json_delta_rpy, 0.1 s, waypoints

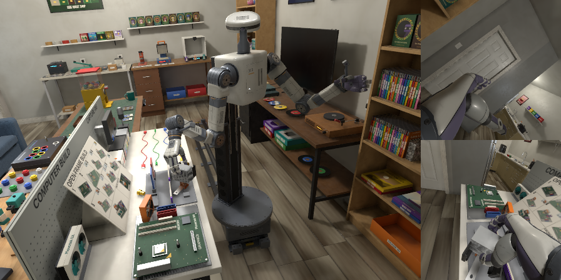R 168 -598 104, 29 8 -95, 43 -90 5, 61, tips 15 9 124, 24 85 125, 7 84 126, -10 40 66, -21 39 59. L 621 32 430, -2 -98 17, -98 -1 -19, 96, tips 15 12 123, 21 -106 124, 4 -106 125, -13 -107 122, -28 -104 102. Base. Camera 1047 -1182 740, -68 60 -43, 69 72 -8

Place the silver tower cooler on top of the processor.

{"right": {"position": {"x": -2.1, "y": -0.5, "z": -1.2}, "rotation": {"roll": 3.2, "pitch": -6.8, "yaw": -0.7}, "grip": 0.64, "thumb": {"thumb_x": 0.0, "thumb_y": -0.3, "thumb_z": 0.1}, "index": {"index_x": -0.1, "index_y": -0.2, "index_z": 0.0}, "middle": {"middle_x": -0.1, "middle_y": 0.4, "middle_z": 0.0}, "ring": {"ring_x": -0.1, "ring_y": 0.0, "ring_z": -0.8}, "little": {"little_x": 0.3, "little_y": 0.0, "little_z": 0.1}}, "left": {"position": {"x": -0.1, "y": -0.6, "z": -0.1}}, "base": {"forward": 0.0, "left": -0.1, "turn_left": 0.0}}
